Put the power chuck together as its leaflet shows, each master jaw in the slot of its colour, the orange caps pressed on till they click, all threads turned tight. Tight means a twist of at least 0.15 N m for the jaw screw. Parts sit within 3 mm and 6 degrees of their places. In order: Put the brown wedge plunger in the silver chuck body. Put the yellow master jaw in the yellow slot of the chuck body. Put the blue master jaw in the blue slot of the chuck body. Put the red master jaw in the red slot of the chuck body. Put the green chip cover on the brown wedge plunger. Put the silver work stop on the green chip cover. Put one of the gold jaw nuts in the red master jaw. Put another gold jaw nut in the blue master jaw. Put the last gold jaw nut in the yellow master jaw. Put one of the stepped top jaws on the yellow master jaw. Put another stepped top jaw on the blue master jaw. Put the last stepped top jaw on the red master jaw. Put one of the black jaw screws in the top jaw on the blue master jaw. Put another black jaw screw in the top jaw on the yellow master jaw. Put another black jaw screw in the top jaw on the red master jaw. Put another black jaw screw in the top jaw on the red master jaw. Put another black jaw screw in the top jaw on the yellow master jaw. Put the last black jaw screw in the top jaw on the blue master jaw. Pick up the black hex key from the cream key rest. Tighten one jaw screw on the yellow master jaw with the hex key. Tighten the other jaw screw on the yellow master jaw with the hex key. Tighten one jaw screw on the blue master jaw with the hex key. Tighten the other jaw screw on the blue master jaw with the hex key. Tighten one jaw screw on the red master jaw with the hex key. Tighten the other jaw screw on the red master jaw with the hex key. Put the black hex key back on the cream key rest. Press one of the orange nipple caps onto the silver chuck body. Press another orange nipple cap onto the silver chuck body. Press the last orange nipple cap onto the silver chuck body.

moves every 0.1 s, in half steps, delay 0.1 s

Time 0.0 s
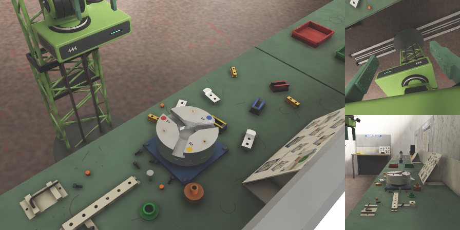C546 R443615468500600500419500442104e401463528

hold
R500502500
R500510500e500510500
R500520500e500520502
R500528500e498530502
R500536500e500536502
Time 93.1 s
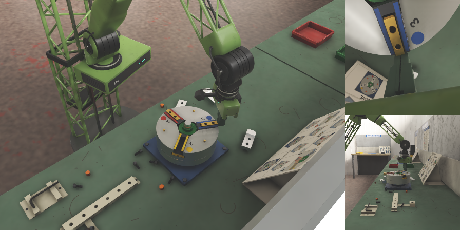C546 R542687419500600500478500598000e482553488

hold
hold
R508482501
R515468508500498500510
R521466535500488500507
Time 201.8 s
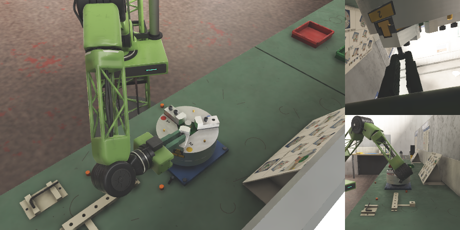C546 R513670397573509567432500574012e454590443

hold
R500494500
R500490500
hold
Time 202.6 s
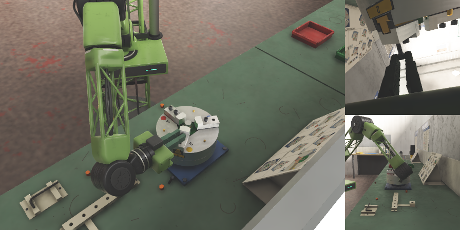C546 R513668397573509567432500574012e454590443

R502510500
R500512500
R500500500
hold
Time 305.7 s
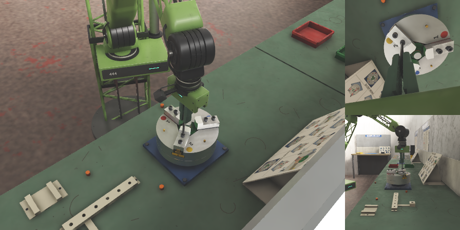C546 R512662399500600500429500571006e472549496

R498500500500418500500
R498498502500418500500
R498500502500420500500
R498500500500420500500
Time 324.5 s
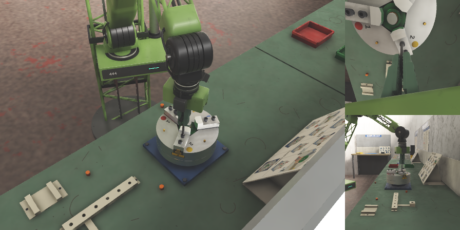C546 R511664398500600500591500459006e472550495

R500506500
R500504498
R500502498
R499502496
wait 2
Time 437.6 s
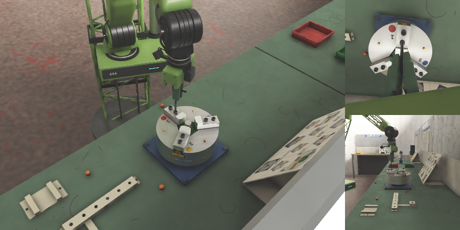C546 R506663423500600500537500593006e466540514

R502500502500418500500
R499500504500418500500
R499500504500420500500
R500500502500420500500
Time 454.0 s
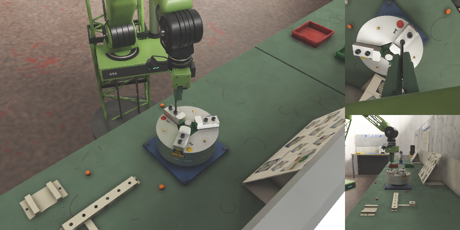C546 R506663423500600500477500597006e466540514

R499500504500418500500
R498500502500420500500
R498498502500420500500
R498500502500418500500
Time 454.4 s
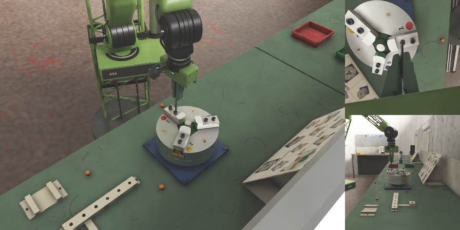C546 R506663424500600500426500567006e466539514

R498500502500418500500
R498500502500418500500
R498498502500420500500
R498500500500420500500
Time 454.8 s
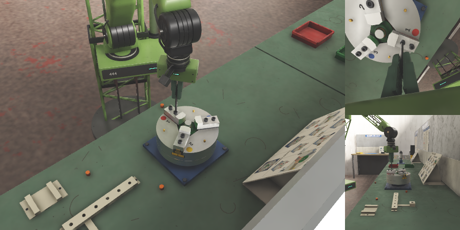C546 R506663424501600500401501512006e466539514

R496500499500418500500
R496500499500418500500
R496500499500418500500
R498500498500418500500
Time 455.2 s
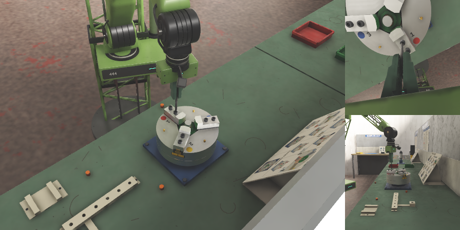C546 R505663424501600500411501454006e466539514

R498500498500420500500
R498500498498420500500
R498500498498418500500
R498498498500418500500
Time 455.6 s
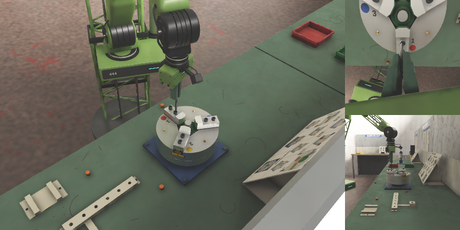C546 R505663424500600500453500412006e466539514

R499500496500420500500
R499500496500420500500
R500500498500418500500
R500500498500418500500
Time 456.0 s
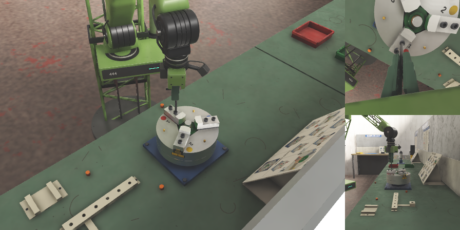C546 R504663423500600500512500401006e466539514

R500500498500418500500
R500500498500418500500
R502500498500420500500
R502500498500420500500
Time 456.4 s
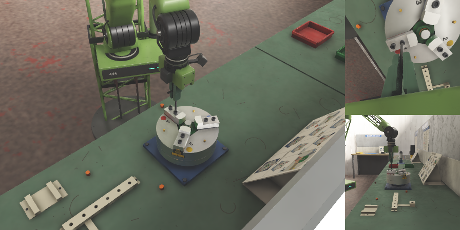C546 R504663423500600501567500426006e466540513

R502504498500436500500
R500510500498468500500
R500514500
R500512500500500500500
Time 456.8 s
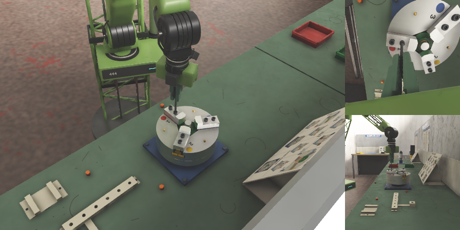C546 R505664422500600500592500461006e466540513

hold
hold
R500502500
hold
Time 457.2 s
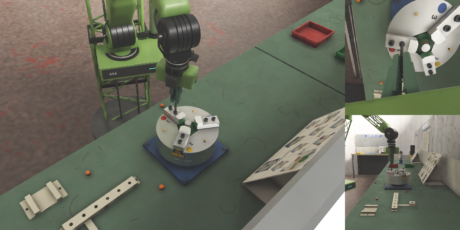C546 R505666422500600500592500461006e467540512

hold
R500500500500534500500
R498500502500570500500
R497500504500584500500
R497500504500584500500
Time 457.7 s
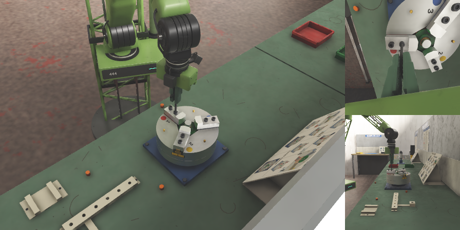C546 R505666422500600500580500440006e466540512

R499500504500584500500
R499500504502584500500
R499500504502582500500
R500500502500582500500
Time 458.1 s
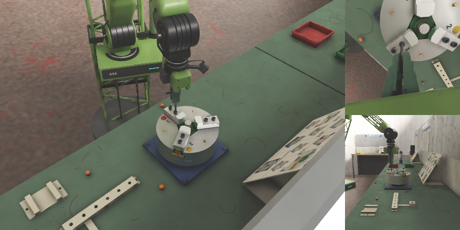C546 R504666423500600500529500404006e466540513

R501500504500584500500
R501500504500584500500
R502500502500584500500
R502500502500584498500
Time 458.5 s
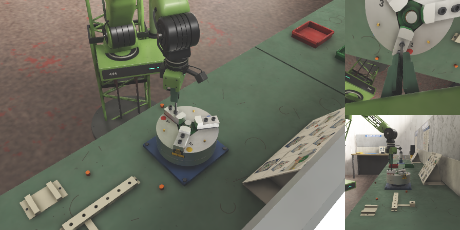C546 R504666424500600500468500405006e466540513

R502500502500584498500
R502500502500584500500
R504500503500582500500
R504500503500582500500
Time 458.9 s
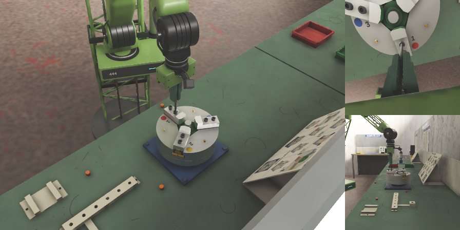C546 R505666424500600500419500442006e466540514

R502500500500582500500
R502500500502582498500
R502500500500582498500
R504500501500582500500
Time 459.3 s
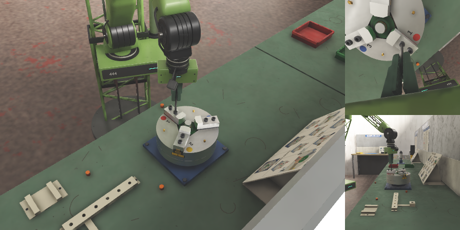C546 R505666424500600500400500499006e466540514

R504500499500580500500
R502500498500580500500
R502500498500584500500
R502500498500584500500
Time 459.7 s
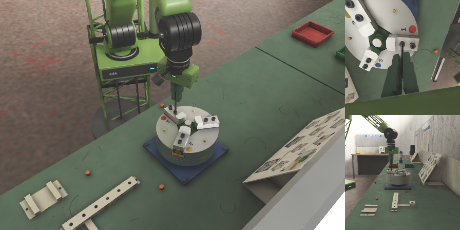C546 R506666424500600500417500556006e467540513

R503502496500584500500
R500502498500576500500
R500502498500564500500
R500502498500558500500
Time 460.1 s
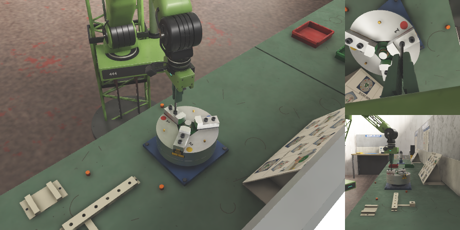C546 R506666424500600500463500593006e467540513

R500502498500554500500
R500502498500554500500
R498502498500554500500
R498502498500554500500
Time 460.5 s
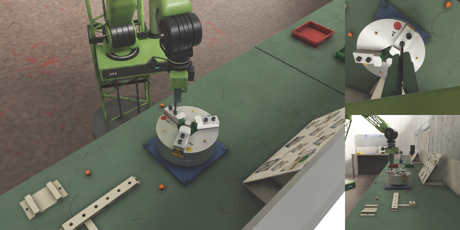C546 R506666423500600499503501600006e467540513

R498502498502554500500
R498502500502540500500
R500502500502520500500
hold
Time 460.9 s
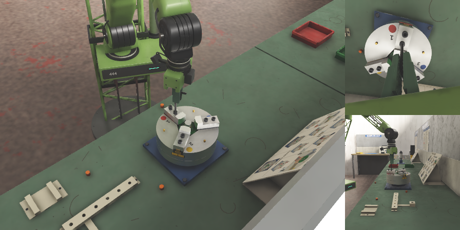C546 R506666423500600499537500593006e467540513

hold
R500500500500490500500
R500500500500480500500
R500492500500484500500
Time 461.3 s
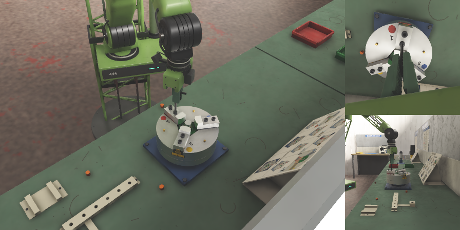C546 R506666423500600499536500593006e467540513

R500484500500492500500
R500478500500484500500
R500480502500466500500
R500482502500444500500
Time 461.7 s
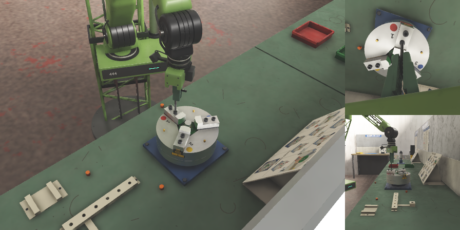C546 R506663423500600500525500597006e466540514

R499482504500428500500
R498488502500420502500
R498494502500418502500
R498498502500420500500
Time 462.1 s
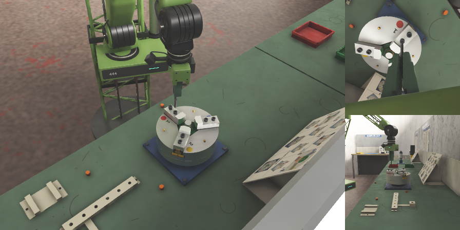C546 R506660424500600500477500597006e466539516

R495498503500420500500
R495500503500418500500
R495500503500418500500
R496498501502418500500
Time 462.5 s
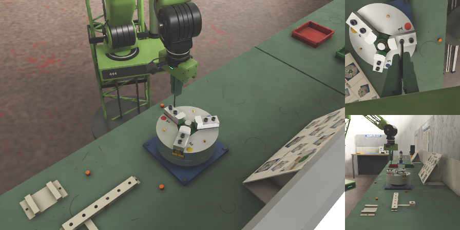C546 R505659424500600499425500566006e465538516

R495498503502418500500
R497500504500420500500
R495498503500420500500
R496498501500418500500
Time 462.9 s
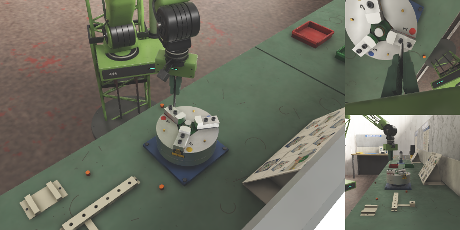C546 R504659425500600500401500512006e465538517

R496500501500418500500
R497498504500418500500
R497498504500418500500
R496498501500420500500
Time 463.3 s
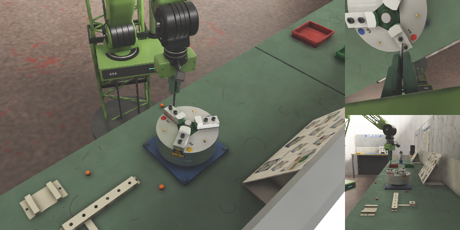C546 R503659425500600500412500453006e464538517

R496498501500420500500
R495498503500418500500
R495498503500418500500
R495498503500418500500
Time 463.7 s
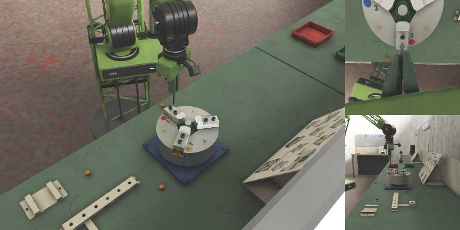C546 R503658426500600500454500411006e464537518

R496498501500418500500
R496498501500420500500
R496498501500420500500
R497498504500418500500
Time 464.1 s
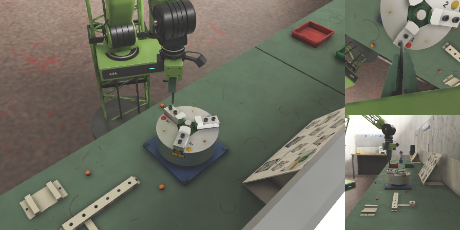C546 R502658426500600500513500401006e463537519

R497498504500418500500
R495498503500418500500
R495498503500420500500
R496498501500422500500
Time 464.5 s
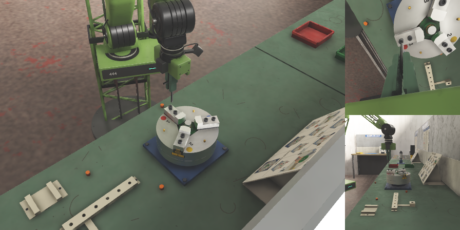C546 R501658427500600500568501426006e463537519

R498500502500436500500
R498500502500456500500
R500500502500476500500
R500500500
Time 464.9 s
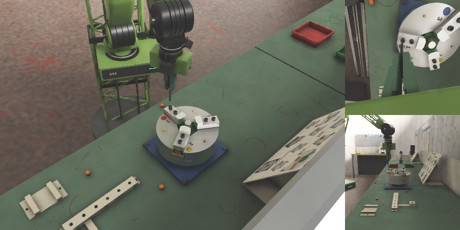C546 R500658428500600500594501465006e462536520

R500500500500498500500
hold
hold
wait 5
R500510498500516500500
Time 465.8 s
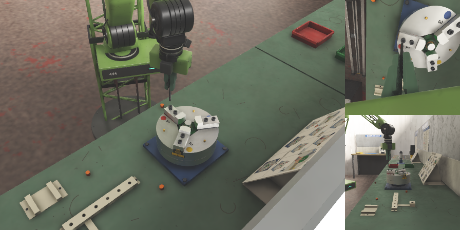C546 R500658428500600500595501469006e462536520

R502520498498532500500
R502524498498538500500
R500520502500536500500
R498516500500522498500
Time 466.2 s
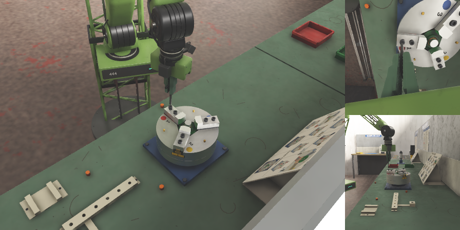C546 R500661427500600500586500449006e463537519

R500512500500508500500
R500510500
R502512500500500500500
hold
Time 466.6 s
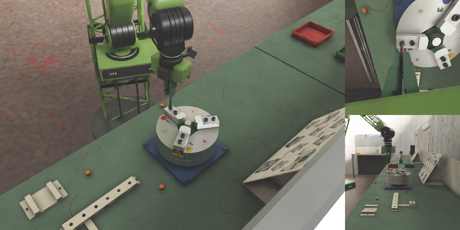C546 R500664427500600500582500443006e463538517

R500502500
hold
hold
R500502502500534500500
R498500502500568500500
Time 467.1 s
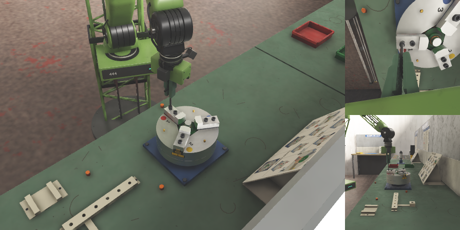C546 R500664427500600500581500441006e463538517

R498500502500582500500
R500500502500584500500
R499500504500584500500
R499500504500582500500
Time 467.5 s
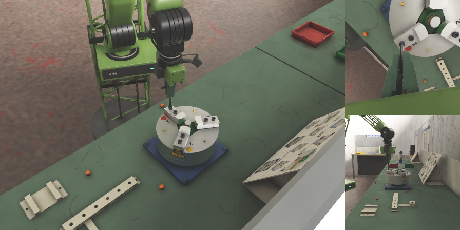C546 R500664428500600500532500405006e463538517

R499500504500582498500
R502500502502584500500
R502500502502584500500
R502500502500582500500
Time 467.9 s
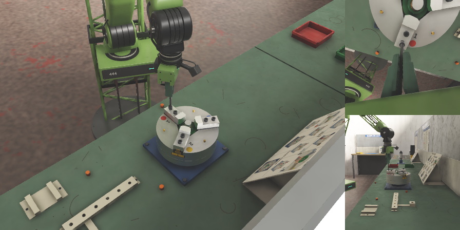C546 R500664429499600500471500404006e463537518

R502500502498582498500
R502500502500582500500
R504500503502584500500
R504500501500584500500
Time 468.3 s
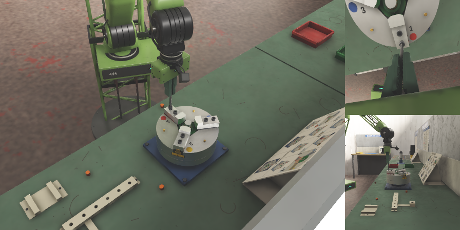C546 R500665429499600500421500438006e463537518

R504500501500582498500
R504500501500582498500
R504500501500584500500
R504500499500584500500
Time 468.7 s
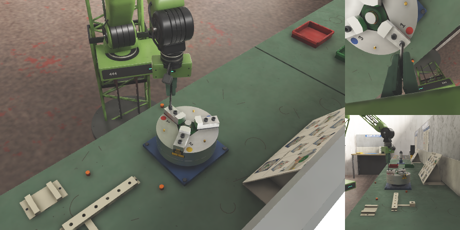C546 R501665429500600500400500495006e464537518

R504500499500582498500
R502500498498582498500
R502500498498582500500
R502500498500584500500
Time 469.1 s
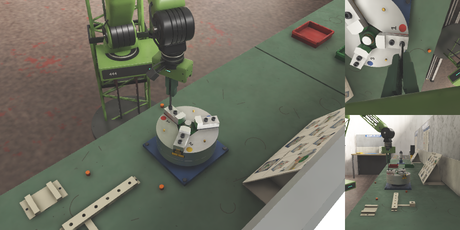C546 R502665429500600500416500554006e464538518

R503500496500584500500
R503500496500582500500
R501500496500582500500
R501500496498582500500
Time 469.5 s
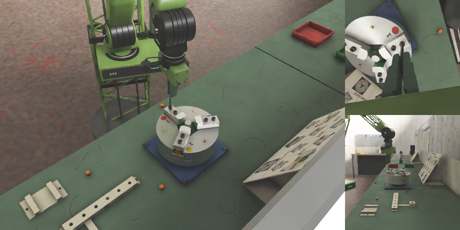C546 R502665428500600501463499593006e464538517

R500500498498584500500
R500500498498584500500
R499500496500582500500
R499500496500582500500
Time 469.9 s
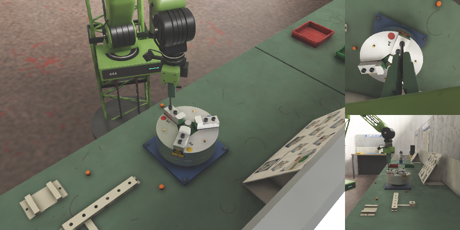C546 R502665428500600500524500597006e464538517

R498500498500584500500
R498500498498584500500
R498500498500576500500
R498496498
